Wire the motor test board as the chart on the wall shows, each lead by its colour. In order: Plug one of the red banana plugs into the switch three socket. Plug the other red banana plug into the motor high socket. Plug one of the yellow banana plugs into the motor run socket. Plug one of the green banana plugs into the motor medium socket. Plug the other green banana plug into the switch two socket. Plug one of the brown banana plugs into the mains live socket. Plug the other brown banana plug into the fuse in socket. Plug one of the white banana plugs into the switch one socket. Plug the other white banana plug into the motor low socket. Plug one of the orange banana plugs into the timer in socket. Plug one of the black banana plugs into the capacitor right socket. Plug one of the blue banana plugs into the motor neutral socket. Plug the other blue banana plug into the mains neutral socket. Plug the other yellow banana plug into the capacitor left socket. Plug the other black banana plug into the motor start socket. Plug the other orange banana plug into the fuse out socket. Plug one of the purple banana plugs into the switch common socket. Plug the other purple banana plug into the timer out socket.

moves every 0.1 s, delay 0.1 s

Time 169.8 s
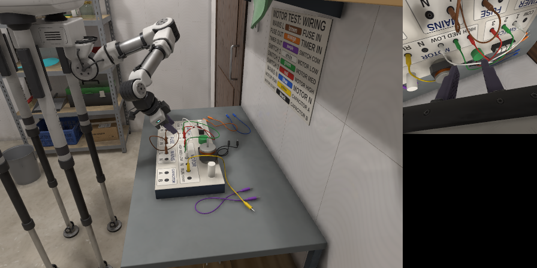C530 R476619474544580541475467591040e467540530

R525500561517513521500e486494545
R525500562515512521500e484495542
R525501562514512522500e483494539
R525500562513512523500e484496532
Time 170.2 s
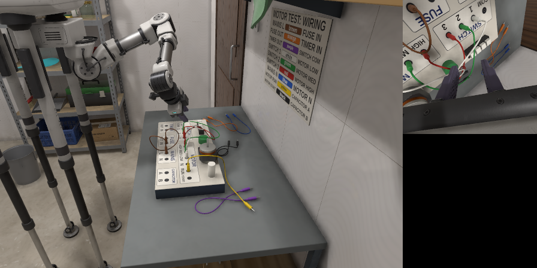C530 R487619500528580553505444583040e462537550

R525500561512513523500e485497528
R525500561510513524500e487500524
R526500561509512524500e490502519
R526501561508512525500e493504514
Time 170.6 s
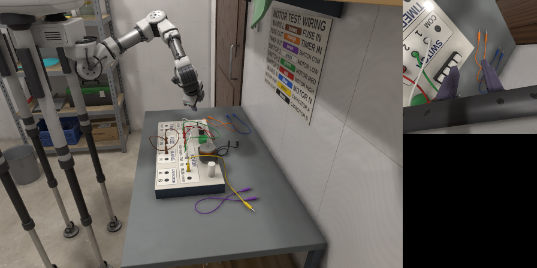C530 R497619526510578562541440569040e455536562

R526501561507512525500e496506510
R524505557506511525500e501511506
R522513551505511526500e508517500
R519525541504511527500e514526494
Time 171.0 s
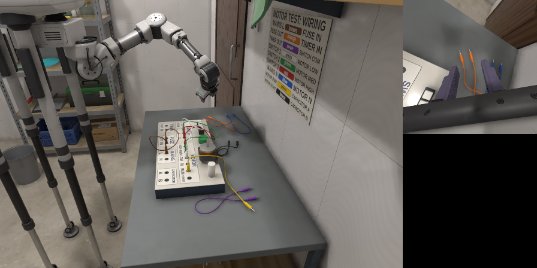C530 R508620551492572569571455555040e453539567

R515536532503510527500e519535489
R512542524502509526500e520540485
R510542518501508523500e518539483
R506535511500507517500e514532485
